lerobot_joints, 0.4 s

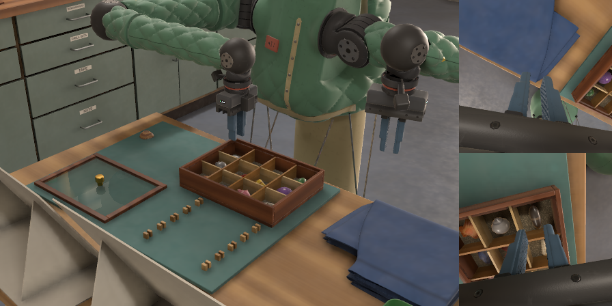R joints 97 6 -88 103 -83 91 1, 590 242 104, 0 0 -100, -99 -12 0, 23. L joints -14 93 34 105 99 -108 -140, 582 680 231, 0 0 -100, 38 -92 0, 16. Torso joints 467. Base. Camera 1596 1264 822, -61 -63 -48, -72 69 0
{"right_j1.pos": 96.9, "right_j2.pos": 6.1, "right_j3.pos": -87.9, "right_j4.pos": 103.1, "right_j5.pos": -83.1, "right_j6.pos": 91.2, "right_j7.pos": 0.6, "right_grip.pos": 21, "left_j1.pos": -13.8, "left_j2.pos": 93.4, "left_j3.pos": 34.3, "left_j4.pos": 104.7, "left_j5.pos": 98.5, "left_j6.pos": -108.4, "left_j7.pos": -139.9, "left_grip.pos": 15, "t1.pos": 467.3, "forward.pos": 0.0, "left.pos": 0.0, "turn_left.pos": 0.0}

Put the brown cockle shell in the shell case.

{"right_j1.pos": 97.6, "right_j2.pos": 9.5, "right_j3.pos": -86.9, "right_j4.pos": 105.2, "right_j5.pos": -82.0, "right_j6.pos": 92.2, "right_j7.pos": -0.6, "right_grip.pos": 49, "left_j1.pos": -13.8, "left_j2.pos": 93.5, "left_j3.pos": 34.3, "left_j4.pos": 104.7, "left_j5.pos": 98.6, "left_j6.pos": -108.3, "left_j7.pos": -139.9, "left_grip.pos": 15, "t1.pos": 467.2, "forward.pos": 0.0, "left.pos": 0.0, "turn_left.pos": 0.0}
